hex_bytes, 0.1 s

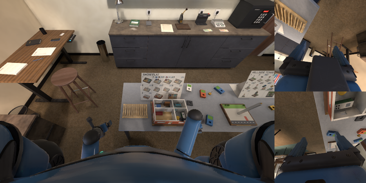R 448 761 210, 48 88 0, 1 0 100, 94. L -241 733 198, -6 87 50, -90 17 -40, 94. Base. Head 0 56. Camera 951, 0 83 56, 100 0 0

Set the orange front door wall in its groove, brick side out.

done
